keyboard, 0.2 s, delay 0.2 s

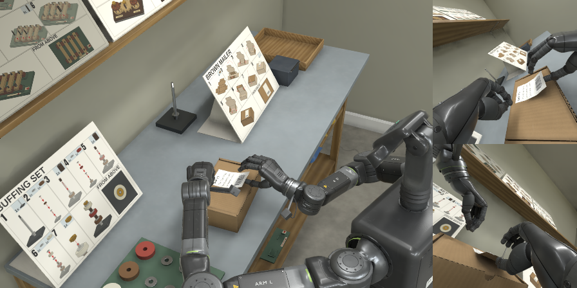R 47 1058 1123, -76 45 47, -34 -89 31, 31, tips 15 24 125, 21 70 126, 4 70 125, -13 70 121, -27 72 109. L -71 1050 1081, 2 91 42, -3 42 -91, 0, tips 15 -52 120, 26 -51 123, 3 -48 123, -12 -51 122, -27 -53 109. Base. Camera 1177, -3 64 77, 100 4 0

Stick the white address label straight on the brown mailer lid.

L> d13 f15 w24 k1 e2
